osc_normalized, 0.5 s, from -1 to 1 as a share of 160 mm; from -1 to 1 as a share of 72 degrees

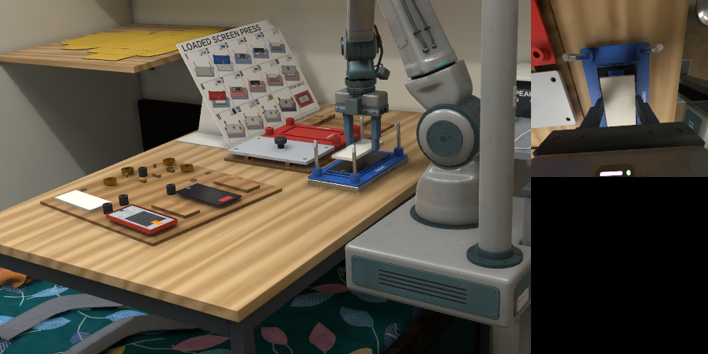R 376 -209 906, 0 1 -100, -100 0 0, 55. Base. Camera -539 1342 1461, 58 -75 -33, -80 -59 -7

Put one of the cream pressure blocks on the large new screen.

[0.006, -0.014, -0.115, 0.000, 0.000, 0.006, 0.18, 0.000, 0.000, 0.000]
